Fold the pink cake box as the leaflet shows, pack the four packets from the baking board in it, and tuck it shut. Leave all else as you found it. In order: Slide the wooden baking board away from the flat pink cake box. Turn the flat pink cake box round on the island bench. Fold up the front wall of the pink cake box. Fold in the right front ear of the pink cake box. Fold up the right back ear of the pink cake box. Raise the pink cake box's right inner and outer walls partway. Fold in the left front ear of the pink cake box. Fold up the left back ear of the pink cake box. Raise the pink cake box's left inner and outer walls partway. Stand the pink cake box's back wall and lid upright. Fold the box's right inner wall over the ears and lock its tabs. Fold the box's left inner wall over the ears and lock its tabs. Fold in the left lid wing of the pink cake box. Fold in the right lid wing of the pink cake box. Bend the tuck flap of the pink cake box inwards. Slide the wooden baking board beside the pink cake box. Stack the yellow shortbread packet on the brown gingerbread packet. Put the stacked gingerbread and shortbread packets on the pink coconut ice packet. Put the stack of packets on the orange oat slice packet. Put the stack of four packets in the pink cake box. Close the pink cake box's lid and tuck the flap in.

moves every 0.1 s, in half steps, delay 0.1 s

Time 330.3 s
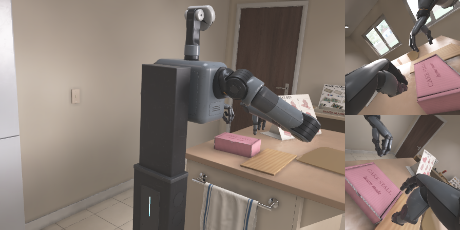C513 R620603646503600508534492594066t517505623i527587625m506588624r484588621e629567531 L587604700530594481409534525000t516459623i524447625m506449625r487460564e469571685

R583474483500478500500 L419476496512468516500t500515500i501485500m500485500
R555484490 L421482494510468515500
R519494497 L427486495509472513500
R500500500500500500500 L455490497505484509500
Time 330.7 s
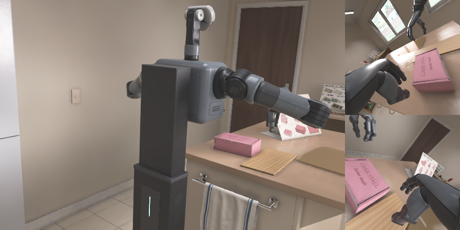C513 R636598643501600509521491597066t517505623i527587625m506588624r484588621e632554524 L569598700521598496402521505027t516475623i525431625m506432624r487460566e449561682

L486496499501494504500
hold
hold
hold
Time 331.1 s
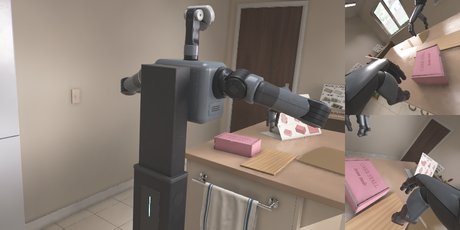C513 R636597643501600509521491597066t517505623i527587625m506588624r484588621e632554524 L563597700517598500402517498030t516476623i526430625m506430624r487460566e444558680

hold
L496500498
R499498498
hold
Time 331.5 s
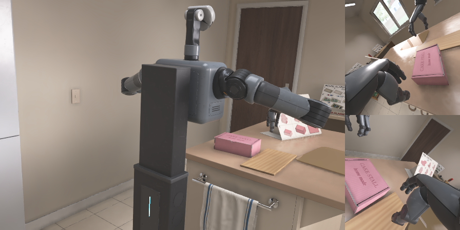C513 R636597643501600509521491597066t517505623i527587625m506588624r484588621e632554524 L562597700517598500402517498030t516476623i526430625m506430624r487460566e443558680

R500500500
hold
hold
hold
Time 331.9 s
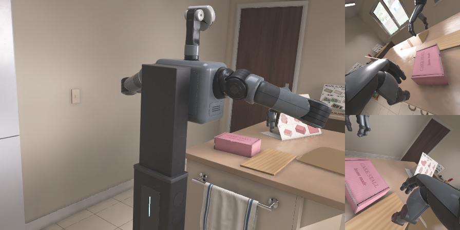C513 R636597643501600509521491597066t517505623i527587625m506588624r484588621e632554524 L563597700517599500402517498030t516476623i526430625m506430624r487460566e443558680

hold
hold
hold
hold
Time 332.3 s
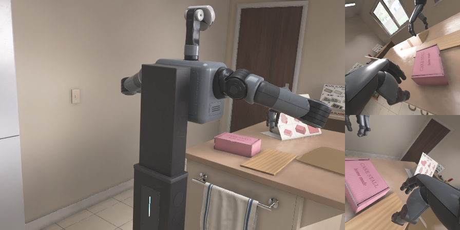C513 R636597643501600509521491597066t517505623i527587625m506588624r484588621e632554524 L562597700517599500402517498030t516476623i526430625m506430624r487460566e443558680

hold
hold
hold
hold
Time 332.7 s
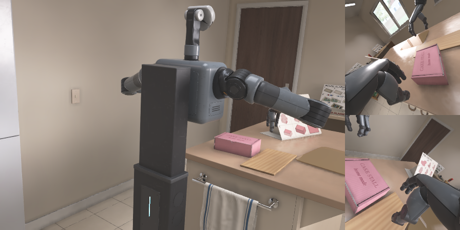C513 R636597643501600509521491597066t517505623i527587625m506588624r484588621e632554524 L562597700517599500402517498030t516476623i526430625m506430624r487460566e443558680

done
